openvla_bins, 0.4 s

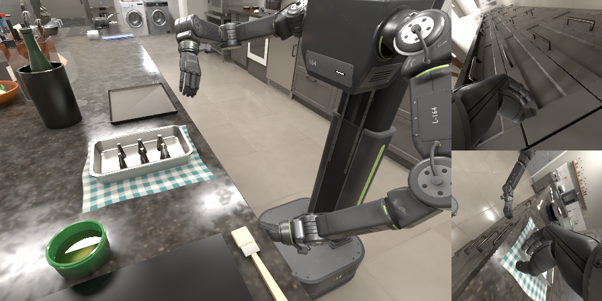R -117 -190 793, -27 85 45, 39 53 -76, 23, tips 13 21 105, 18 57 106, 4 56 105, -10 57 102, -23 59 92. L 47 273 687, -79 59 -17, 51 49 -71, 15, tips 12 -26 105, 19 -53 106, 4 -55 106, -11 -51 102, -24 -54 93. Camera 1319, -1 -82 -57

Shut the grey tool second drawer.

128 128 128 128 128 128 73 128 128 128 128 128 128 128 128 128 128 128 128 128 128 128 167 91 123 128 128 128 99 129 128 129 127 125 128 128 127 128 128 125 128 128 127 128
